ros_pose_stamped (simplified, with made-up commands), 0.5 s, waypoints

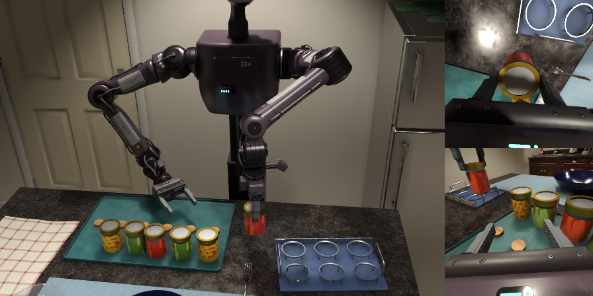R 399 -168 96, 72 66 -21, 67 -74 0, 84. L 485 95 175, -1 0 -100, 98 21 -1, 69. Base. Camera 1720 225 1101, -85 -16 -49, -16 99 -4
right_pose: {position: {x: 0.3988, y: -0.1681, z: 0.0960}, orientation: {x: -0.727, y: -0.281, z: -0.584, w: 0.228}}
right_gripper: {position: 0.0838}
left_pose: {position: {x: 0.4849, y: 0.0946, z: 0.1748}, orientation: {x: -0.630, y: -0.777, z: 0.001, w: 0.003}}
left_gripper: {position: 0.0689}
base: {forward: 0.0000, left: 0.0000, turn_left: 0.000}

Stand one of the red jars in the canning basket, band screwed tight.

right_pose: {position: {x: 0.4440, y: -0.3700, z: 0.0863}, orientation: {x: -0.751, y: -0.202, z: -0.606, w: 0.164}}
right_gripper: {position: 0.0778}
left_pose: {position: {x: 0.5854, y: 0.2075, z: 0.1763}, orientation: {x: -0.630, y: -0.777, z: 0.000, w: 0.003}}
left_gripper: {position: 0.0561}
base: {forward: 0.0001, left: 0.0000, turn_left: 0.000}
